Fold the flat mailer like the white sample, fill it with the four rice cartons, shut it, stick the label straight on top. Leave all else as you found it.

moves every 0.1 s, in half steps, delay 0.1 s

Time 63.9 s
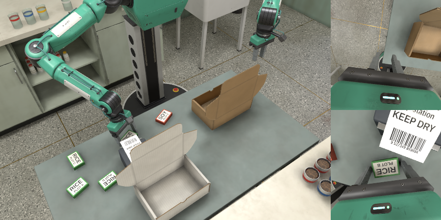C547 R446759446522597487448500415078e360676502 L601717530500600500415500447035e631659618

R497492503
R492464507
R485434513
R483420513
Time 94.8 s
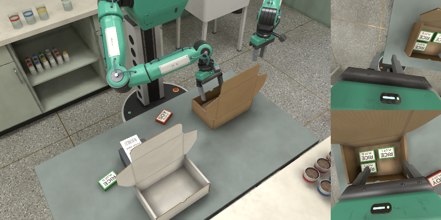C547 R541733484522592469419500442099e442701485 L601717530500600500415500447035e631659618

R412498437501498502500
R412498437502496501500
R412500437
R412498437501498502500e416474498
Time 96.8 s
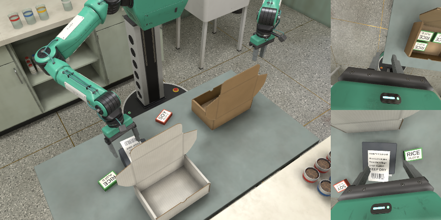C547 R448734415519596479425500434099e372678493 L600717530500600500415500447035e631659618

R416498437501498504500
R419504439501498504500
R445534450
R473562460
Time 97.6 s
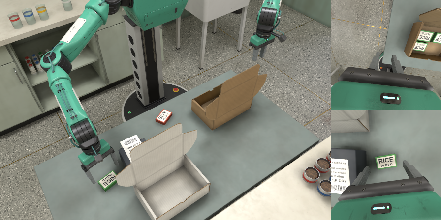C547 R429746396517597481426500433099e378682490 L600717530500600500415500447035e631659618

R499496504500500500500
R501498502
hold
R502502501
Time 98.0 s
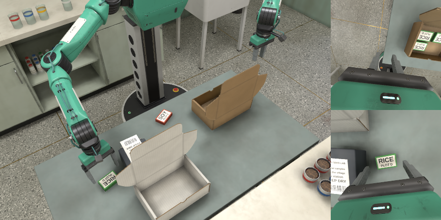C547 R429746396517597481426500433099e378683490 L600717530500600500415500447035e631659618

R502530499
R505560496
R507560494e531522491
R505540496
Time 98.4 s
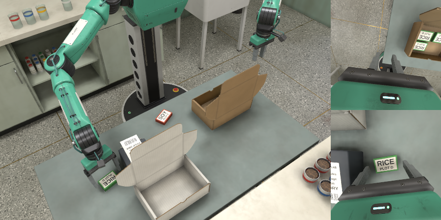C547 R430755396517597481426500433099e381685490 L600717530500600500415500447035e631659618

R504516499
hold
hold
R501496502500500500473
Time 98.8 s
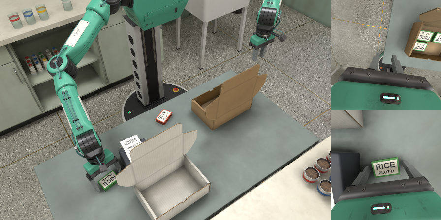C547 R430759395517597481426500433099e383687489 L600717530500600500415500447035e631659618

hold
hold
hold
hold
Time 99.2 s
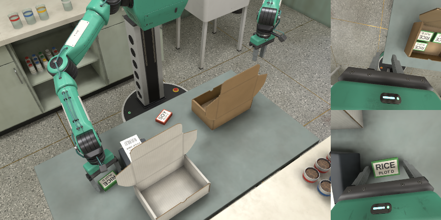C547 R431759395517597481426500433099e383687489 L601717530500600500415500447035e631659618

hold
hold
hold
R499492504
R493464511
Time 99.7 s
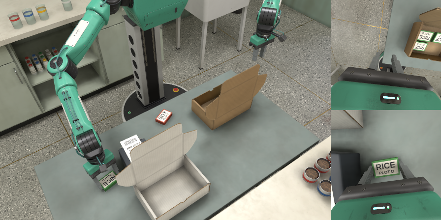C547 R431758395517597481426500433074e383687489 L600717530500600500415500447035e631659618

R488434516
R485418519
R487416519
R486418517
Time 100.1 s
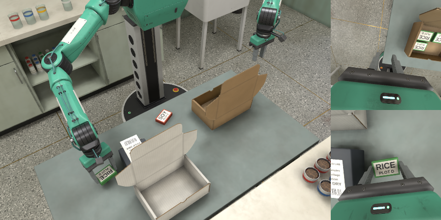C547 R428748397517597481426500433074e377682491 L600717530500600500415500447035e631659618

R488424516500498500500
R493452512
R498480507
hold
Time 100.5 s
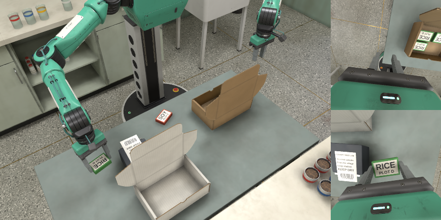C547 R426733400517597481426500432074e372677493 L600717530500600500415500447035e631659618

R501498502
hold
hold
R501496504
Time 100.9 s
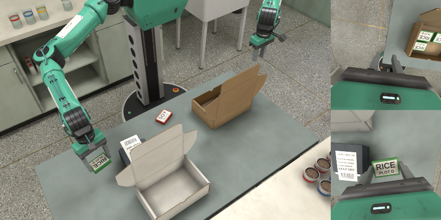C547 R426733400517597481426500432074e372677493 L600717530500600500415500447035e631659618

R504496505
hold
hold
hold
R536492531500502500500
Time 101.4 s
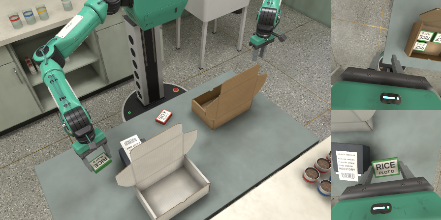C547 R426733400517597481426500432074e372677493 L600717530500600500415500447035e631659618

R572486560e496496501
R589484574500504500500e501496498
R586482572
R586484570500502500500
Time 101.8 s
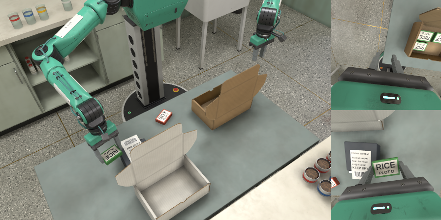C547 R438731410517597480425500434074e370676493 L600717530500600500415500447035e631659618

R586484570500502500500
R588484570502504499500
R586484570502504499500
R586484570
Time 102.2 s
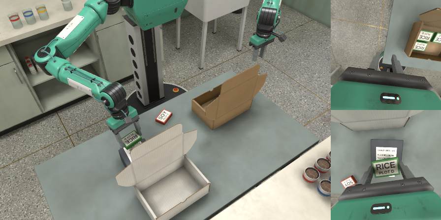C547 R457728424516597480423500436074e374678492 L600717530500600500415500447035e631659618

R586486570500502500500
R586486570500504500500e548516477
R586486570e555514475
R585488568502502499500e561518475
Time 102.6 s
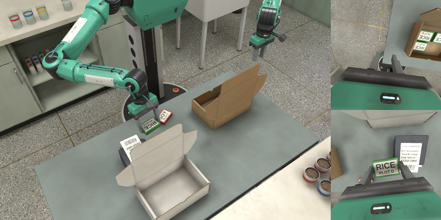C547 R476726439516597479422499438074e382682488 L601717530500600500415500447035e631659618

R586492570502504499500e570524477
R587494568e575524478
R587498568500502500500e580524480
R587506568500502500500e583524484
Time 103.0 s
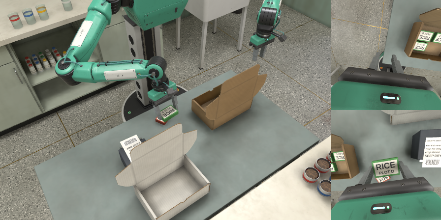C547 R494724453515597479420500440074e396686483 L601717530500600500415500447035e631659618

R589510565500504500500
R589514565
R588518563502504499500
R586518564
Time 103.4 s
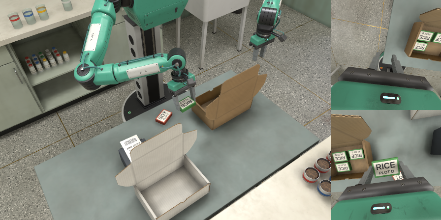C547 R514726467515597479419499441074e414691480 L601717530500600500415500447035e631659618

R586518564500502500500
R586518564499504498500
R583524561e590518515
R561548544500502500500e564522518
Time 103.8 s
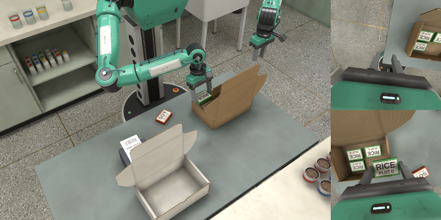C547 R533731481514597479417500444074e434697482 L601717530500600500415500447035e631659618

R538574528e536532523
R514592512e509540522
R503592503e498538520
R498574499
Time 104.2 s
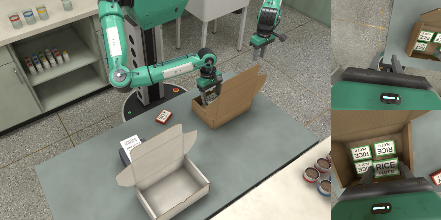C547 R543745488514597478417499444074e443703486 L601717530500600500415500447035e631659618

R496548501
R496522501
R498506501499500498511
hold
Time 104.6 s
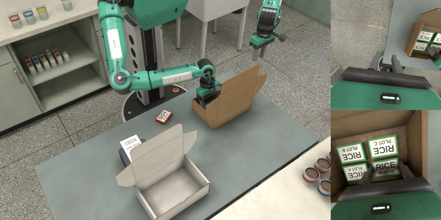C547 R543757488514597478417500444074e442708489 L601717530500600500415500447035e631659618

hold
hold
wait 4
R496498499
hold
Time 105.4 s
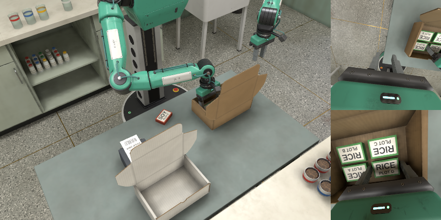C547 R543757487515597478417500444085e442708489 L601717530500600500415500447035e631659618

hold
hold
R498468501499486496500 L491492492494514502500
R496440501498472492500 L484486482487528504500
R496428501499468490500 L481484479484532503500
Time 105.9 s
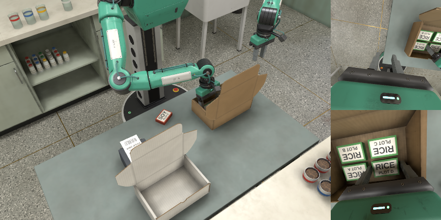C547 R542755487516596479419501441085e441707488 L600717530500600499413499450035e631659618

R497430503499466490500 L481484479484532503500
R498428499499466490500e477462478 L483484478485532505500
R493432496499466490496 L483484478485532505500
R484438490499466490500 L485484477482532503500e501498502
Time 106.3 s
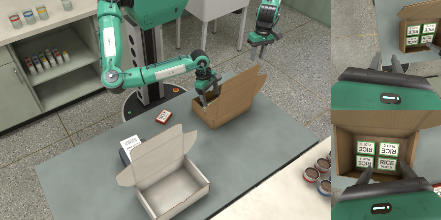C547 R542740487528595483436505423085e435700484 L597714525495599488404492473035e631660619

R472448483497466490496 L487486477482534503500
R463452474497466490500 L491486478484534503500
R457458469499466490496 L493486477485532505500
R454458466499466490500 L498488478485532505500
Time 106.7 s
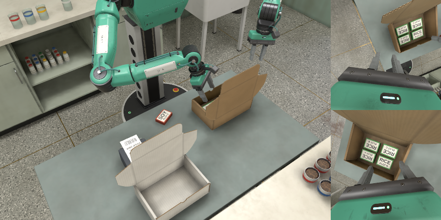C547 R537729483538592491459508409078e425694480 L595711520488597478401487499035e631660620

R452460466499466490496 L502490479484532503500
R452458466499466490500 L506490477484532503500
R454458466497466490496 L510490476485532505500
R458460465497466490500 L511492476483532505500
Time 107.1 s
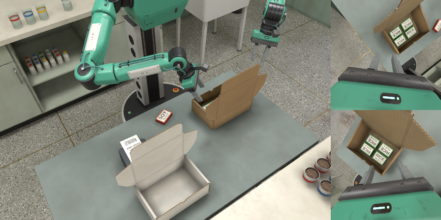C547 R527720476546589501484510402070e411689480 L595709514479593471404486524035e631663620

R462462465499466490496 L514494477482532503500
R472464462498466488500 L516494478484532503500
R482468460497466489496 L518492478484532503500
R494474454497466490500 L518492476484534503500e494508481
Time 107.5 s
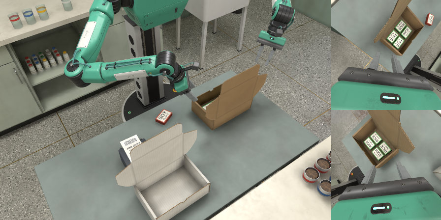C547 R520712467551585513510509401062e403685481 L598708509468589467413487548035e630666619

R506478450498466492496 L516494476485534505500
R520484448497468490500 L516494476485532505500
R528486446497468490496 L518494478482532503500
R532486447497466490500e576486483 L516492476482532503500
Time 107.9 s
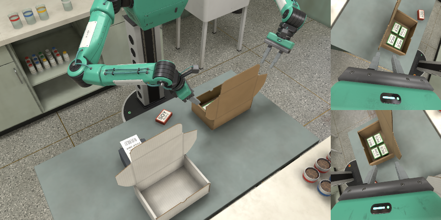C547 R521708456552582525535506406054e409684479 L602707503457584467429491569035e629668615

R533488448497468490496 L515494479484530503500
R526496467498480492500 L506502484490520503500
R514506492499492496496 L497508490496510501500
R505506503 L493504498
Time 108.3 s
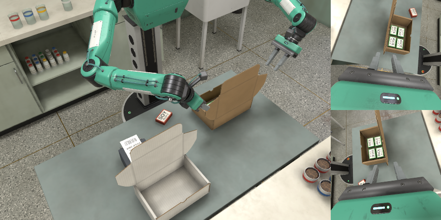C547 R528706446551579536554503416046e423682476 L605707498447579468445497583035e627671609

R499500504498500501496
hold
R499498502500500500500
R503504503 L496504499
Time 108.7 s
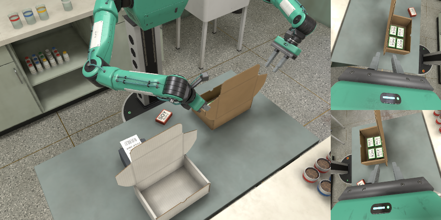C547 R528707446550579535555502417038e424682477 L605707498447579468446497584035e627672608

R515530514 L478528488
R526556524500500500496 L461552480499500498496
R528556523 L463552480e487520477
R522538516500500500496 L473536485498500501496
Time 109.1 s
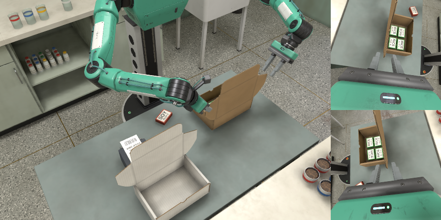C547 R531713449550579536555502417034e425686477 L601713495447579468446498584033e625675606

R512516511 L486516494498500501496
R502502506498500501496 L494504500500500500496
L499498502500500500496
R498498501500502500496 L499498502500500500496
